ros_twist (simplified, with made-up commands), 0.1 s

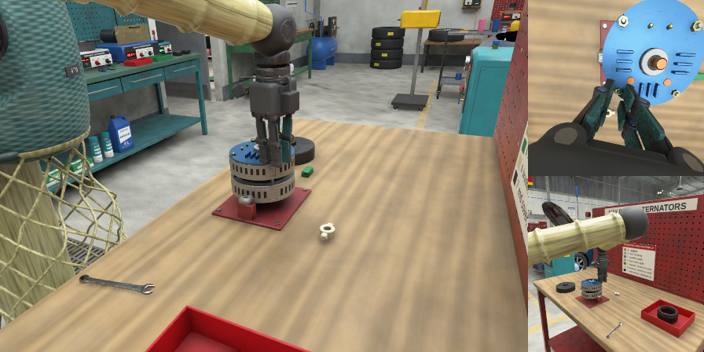R 752 -269 150, 0 0 -100, 57 82 0, 17. Camera 802 -954 424, -10 90 -42, 100 9 -4

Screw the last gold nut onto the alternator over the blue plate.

twist: {linear: {x: 0.004, y: 0.008, z: 0.000}, angular: {x: 0.01, y: 0.00, z: 0.41}}
gripper: {position: 0.017}
